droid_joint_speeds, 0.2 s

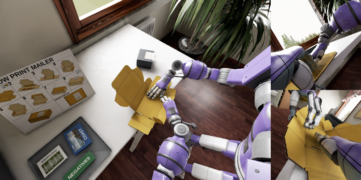R joints 33 38 -10 91 89 -69 -74, 432 -200 701, 6 28 -96, 30 91 28, 30, tips 55 104 74, 27 143 97, 4 154 101, -18 145 98. L joints 69 31 -98 118 -33 -44 84, 354 -120 759, 30 -47 -83, -60 59 -54, 44, tips 16 -14 125, 21 -72 125, 4 -73 125, -13 -72 122. Torso joints 379. Base. Camera 380 273 1464, 23 -47 -85, -88 -48 3

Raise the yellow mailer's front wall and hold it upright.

[0.00, -0.01, 0.00, -0.01, 0.00, 0.00, -0.01, 0.85, 0.000, 0.000, 0.000, -0.005, 0.000, -0.005, 0.000, 0.000, 0.000, 0.001, 0.005, 0.000, 0.22, -0.26, -0.03, 0.16, 0.78, -0.89, -0.27, 0.82, 0.010, -0.114, -0.025, 0.000, 0.059, -0.015, 0.000, 0.028, -0.010, 0.000, 0.006, 0.000, 0.003, 0.000, 0.000, 0.00]
